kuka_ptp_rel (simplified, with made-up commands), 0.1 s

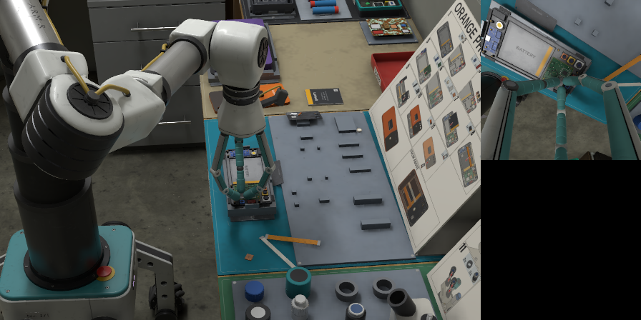R joints 52 65 -81 133 59 -82 156, 392 -251 35, 0 0 -100, 4 -100 0, 7, tips 0 -8 199, 9 5 200, -9 6 200. Torso joints 391. Base. Camera 343 -1325 958, 3 78 -62, 100 -5 0

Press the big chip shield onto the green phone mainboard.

PTP_REL {A1 -0.12, A2 0.01, A3 -0.04, A4 -0.16, A5 -0.11, A6 0.16, A7 -0.12}
GRIP(0.0)
